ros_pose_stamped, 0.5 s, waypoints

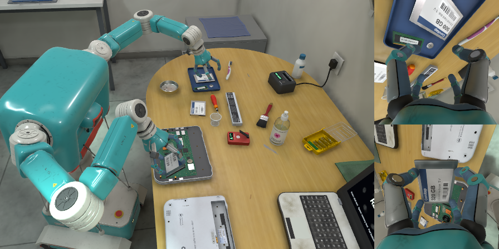R 484 -184 917, 53 0 -85, -77 41 -48, 87, tips 0 -50 123, 51 0 123, 0 50 124, -52 0 123. L 543 447 840, 43 12 -90, -18 98 4, 80, tips 0 47 123, 47 0 123, 0 -47 123, -47 0 123. Base. Camera 615 -794 1674, -10 71 -69, 99 16 3
right_pose: {position: {x: 0.4843, y: -0.1837, z: 0.9167}, orientation: {x: -0.522, y: 0.807, z: -0.149, w: 0.234}}
right_gripper: {position: 0.0872}
right_thumb: {thumb_x: 0.0000, thumb_y: -0.0501, thumb_z: 0.1231}
right_index: {index_x: 0.0507, index_y: 0.0000, index_z: 0.1233}
right_middle: {middle_x: 0.0000, middle_y: 0.0505, middle_z: 0.1237}
right_ring: {ring_x: -0.0520, ring_y: 0.0000, ring_z: 0.1233}
left_pose: {position: {x: 0.5435, y: 0.4467, z: 0.8401}, orientation: {x: -0.083, y: 0.970, z: 0.042, w: 0.223}}
left_gripper: {position: 0.0797}
left_thumb: {thumb_x: 0.0000, thumb_y: 0.0465, thumb_z: 0.1228}
left_index: {index_x: 0.0469, index_y: 0.0000, index_z: 0.1232}
left_middle: {middle_x: 0.0000, middle_y: -0.0466, middle_z: 0.1231}
left_ring: {ring_x: -0.0465, ring_y: 0.0000, ring_z: 0.1229}
base: {forward: 0.0000, left: 0.0000, turn_left: 0.000}

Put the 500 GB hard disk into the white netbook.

right_pose: {position: {x: 0.4849, y: -0.1835, z: 0.9175}, orientation: {x: -0.522, y: 0.807, z: -0.149, w: 0.234}}
right_gripper: {position: 0.0723}
right_thumb: {thumb_x: 0.0000, thumb_y: -0.0166, thumb_z: 0.1154}
right_index: {index_x: -0.0021, index_y: 0.0000, index_z: 0.1037}
right_middle: {middle_x: 0.0000, middle_y: -0.0020, middle_z: 0.1042}
right_ring: {ring_x: 0.0013, ring_y: 0.0000, ring_z: 0.1041}
left_pose: {position: {x: 0.5286, y: 0.4906, z: 0.8457}, orientation: {x: -0.179, y: 0.984, z: 0.001, w: -0.002}}
left_gripper: {position: 0.0800}
left_thumb: {thumb_x: 0.0000, thumb_y: 0.0465, thumb_z: 0.1226}
left_index: {index_x: 0.0470, index_y: 0.0000, index_z: 0.1226}
left_middle: {middle_x: 0.0000, middle_y: -0.0470, middle_z: 0.1231}
left_ring: {ring_x: -0.0469, ring_y: 0.0000, ring_z: 0.1229}
